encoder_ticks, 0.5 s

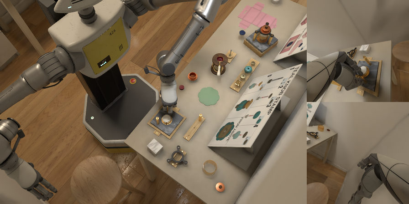R joints -29 78 62 130 90 -87 24, 384 -555 242, 0 0 -100, 100 0 0, 104, tips 9 -10 133, 25 112 135, 7 113 135, -11 113 131. L joints 116 47 -110 129 -126 41 -92, 456 19 74, 0 0 -100, -77 63 0, 6, tips 16 -37 135, 26 -59 136, 6 -60 135, -12 -46 60. Torso joints 605. Base. Camera 888 -371 1301, -36 26 -89, 71 70 -8
1716,2933,2750,3531,3067,1053,2320,104,9,-10,133,25,112,135,7,113,135,-11,113,131,3362,2579,798,3514,619,2519,1001,6,16,-37,135,26,-59,136,6,-60,135,-12,-46,60,605,0,0,2048

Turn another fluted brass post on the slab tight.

1715,2932,2747,3533,3065,1054,2320,104,9,-10,133,25,112,135,7,113,135,-11,113,131,3342,2455,878,3490,727,2872,1403,26,15,-30,135,26,-71,136,6,-70,135,-12,-45,66,607,0,0,2048
